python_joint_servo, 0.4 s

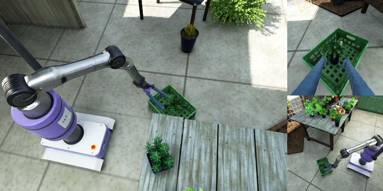R joints -44 97 70 61 -23 169, 751 498 168, 52 3 -85, -13 -99 -11, 102. Torso joints 24. Camera 861 -365 1888, -16 46 -87, 98 20 -8
arm.servo_j([-0.765, 1.693, 1.217, 1.067, -0.399, 2.956])
arm.gripper.move(0.102)
torso.move(0.024)

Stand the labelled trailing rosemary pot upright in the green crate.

arm.servo_j([-0.729, 1.814, 1.013, 1.132, -0.353, 2.848])
